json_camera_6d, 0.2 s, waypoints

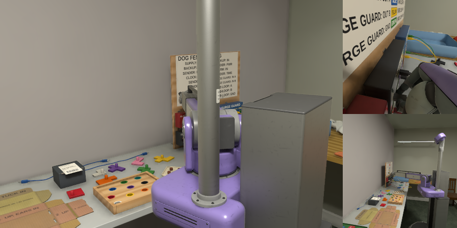R 130 38 1838, -24 73 64, 89 -10 44, 0, tips 7 43 119, 16 63 122, 7 33 70, -7 29 64, -17 31 57. Base. Camera 626, -3 -97 -22
{"arm": {"position": [0.130, 0.038, 1.838], "rotation": [-0.384, -0.678, 0.627, 0.892, -0.096, 0.442], "gripper": 0.000, "thumb": [0.007, 0.043, 0.119], "index": [0.016, 0.063, 0.122], "middle": [0.007, 0.033, 0.070], "ring": [-0.007, 0.029, 0.064], "little": [-0.017, 0.031, 0.057]}, "base": [0.000, 0.000, 0.000]}

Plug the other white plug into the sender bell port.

{"arm": {"position": [0.128, 0.039, 1.839], "rotation": [-0.389, -0.680, 0.622, 0.887, -0.094, 0.452], "gripper": 0.000, "thumb": [0.008, 0.044, 0.119], "index": [0.016, 0.061, 0.122], "middle": [0.007, 0.033, 0.070], "ring": [-0.008, 0.030, 0.063], "little": [-0.016, 0.031, 0.057]}, "base": [0.000, 0.000, 0.001]}
